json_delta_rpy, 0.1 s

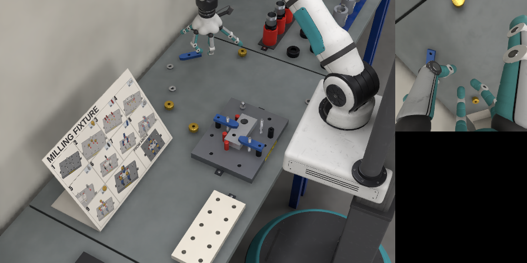R 619 -260 132, 0 0 -100, -9 100 0, 41, tips 0 -29 147, 112 -37 129, 17 23 147, -17 23 146, -110 -36 132. Base. Camera -65 1157 1497, 30 -58 -76, -90 -44 -2

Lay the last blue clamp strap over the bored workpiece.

{"arm": {"position": {"x": 7.3, "y": -3.7, "z": -0.9}, "rotation": {"roll": 0.1, "pitch": 0.1, "yaw": 7.8}}}
